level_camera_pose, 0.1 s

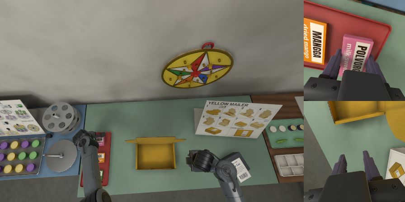R 213 850 -12, 0 100 0, -2 0 100, 40. L -365 988 99, 0 100 0, -10 0 99, 55. Base. Head 0 69. Camera 1032, 0 93 36, 100 0 0
R553712247500600500498500600040 L409747275500600500490500599055 B500500500 E500500

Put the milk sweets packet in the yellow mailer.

L409735274500600500491500600049 E501500
